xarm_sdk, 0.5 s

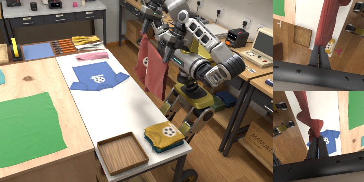R 305 -77 1295, 33 -1 -94, 94 -1 33, 5. L 309 156 1243, 34 0 -94, -94 2 -34, 4. Base. Camera 905 961 1767, -39 -71 -58, -89 45 5
right.set_servo_cartesian([305.2, -77.1, 1294.9, 160.5, 0.2, 89.5])
right.set_gripper_position(35)
left.set_servo_cartesian([308.5, 156.4, 1243.0, -160.2, 0.1, -91.0])
left.set_gripper_position(32)
base.move(0.0, 0.0, 0.0)

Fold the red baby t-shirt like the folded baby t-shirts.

right.set_servo_cartesian([304.1, -79.0, 1288.2, 160.2, 0.1, 89.5])
right.set_gripper_position(46)
left.set_servo_cartesian([307.2, 159.8, 1287.4, -158.8, 0.1, -91.0])
left.set_gripper_position(50)
